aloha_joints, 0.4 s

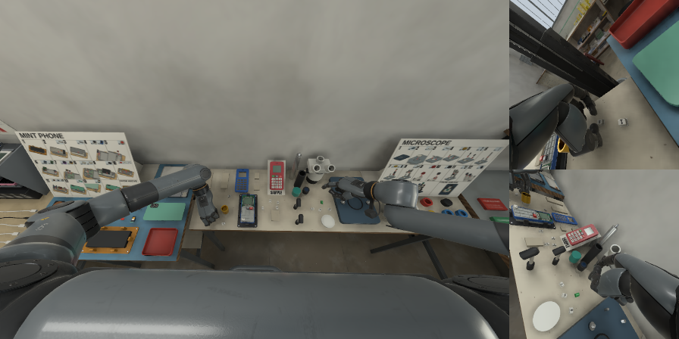R joints 17 96 -70 119 20 -6 50, 417 -327 133, -1 1 -100, 83 56 0, 0, tips 36 77 94, 30 110 121, 6 40 65, -13 37 60. L joints 29 48 -61 90 92 -82 -134, 374 194 15, 2 -21 -98, 97 24 -3, 5, tips 17 -31 108, 25 -62 109, 6 -43 74, -13 -40 67. Torso joints 774. Base. Camera 122 1 757, 56 1 -83, 2 -100 0
[0.513, 0.843, -1.073, 1.572, 1.608, -1.433, -2.340, 0.05, 0.017, -0.031, 0.108, 0.025, -0.062, 0.109, 0.006, -0.043, 0.074, -0.013, -0.040, 0.067, 0.295, 1.670, -1.225, 2.077, 0.345, -0.097, 0.870, 0.00, 0.036, 0.077, 0.094, 0.030, 0.110, 0.121, 0.006, 0.040, 0.065, -0.013, 0.037, 0.060, 0.774, 0.000, 0.000, 0.000]

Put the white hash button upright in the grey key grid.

[0.508, 0.820, -1.080, 1.533, 1.600, -1.423, -2.357, 0.05, 0.017, -0.031, 0.108, 0.025, -0.062, 0.109, 0.006, -0.043, 0.075, -0.013, -0.040, 0.067, 0.293, 1.670, -1.223, 2.078, 0.344, -0.097, 0.871, 0.00, 0.036, 0.078, 0.094, 0.029, 0.110, 0.120, 0.006, 0.040, 0.064, -0.013, 0.037, 0.060, 0.774, 0.000, 0.000, 0.000]
